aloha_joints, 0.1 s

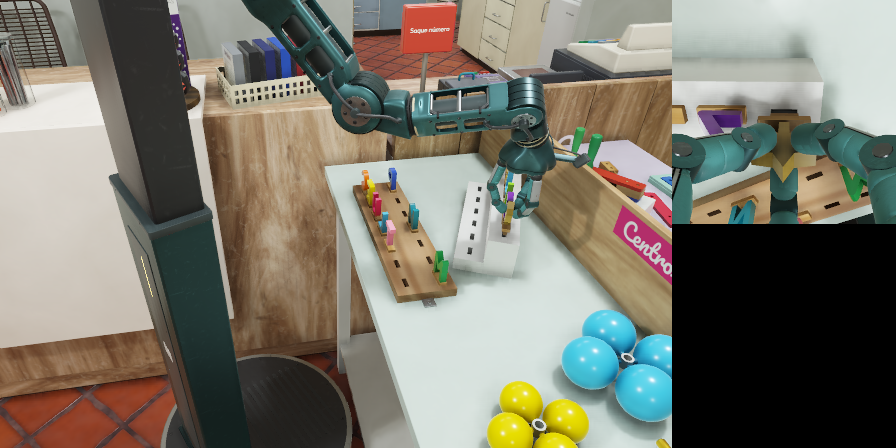R joints 51 32 70 34 -82 124, 449 -351 149, -1 3 -100, -99 -12 1, 14, tips 0 -14 152, 12 7 151, -15 9 152. Torso joints 833. Base. Camera -312 -825 677, 48 67 -56, 81 -58 -1
[0.883, 0.563, 1.228, 0.590, -1.428, 2.171, 0.10, 0.000, -0.014, 0.152, 0.012, 0.007, 0.151, -0.015, 0.009, 0.152, 0.833, 0.000, 0.000, 0.000]

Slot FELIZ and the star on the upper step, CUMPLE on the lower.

[0.886, 0.557, 1.217, 0.599, -1.410, 2.155, 0.00, 0.000, -0.013, 0.151, 0.010, 0.006, 0.150, -0.009, 0.005, 0.149, 0.832, 0.000, 0.000, 0.000]
